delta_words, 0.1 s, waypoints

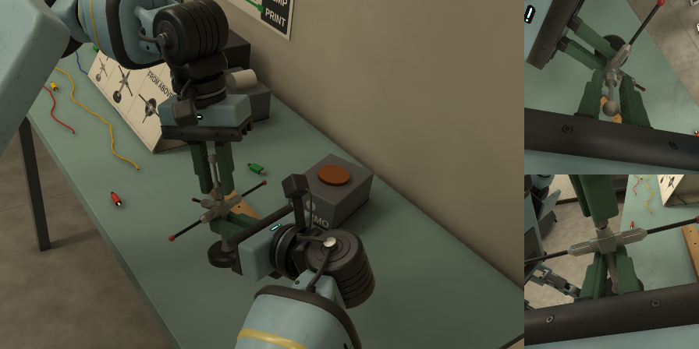R -12 551 657, -68 28 68, 71 -1 71, 12. L -24 494 668, 19 96 -18, -91 25 33, 21. Base. Camera 779, 4 58 82, 100 -8 0

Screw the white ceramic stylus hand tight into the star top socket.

R up 1 tipaway 0 close 12 L near 1 tipnear 3 ccw 17 tipleft 3 B499500500
